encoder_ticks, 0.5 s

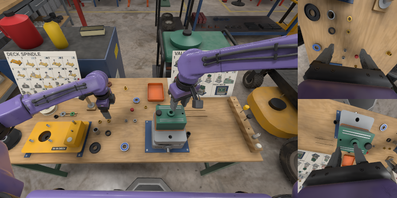R joints 149 22 37 117 -24 -66 47, 424 -115 273, 0 1 -100, -41 91 1, 40. L joints 79 53 90 105 -68 -100 -5, 487 212 131, 0 0 -100, 100 2 0, 80. Torso joints 808. Base. Camera 124 1 715, 60 1 -80, 1 -100 0
3745,2297,2470,3375,1770,1301,2578,40,2943,2651,3073,3247,1275,908,1991,80,808,0,0,2048

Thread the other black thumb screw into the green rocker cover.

3729,2627,2385,3385,1584,1130,2042,40,2943,2650,3073,3247,1275,907,1992,80,808,0,0,2048
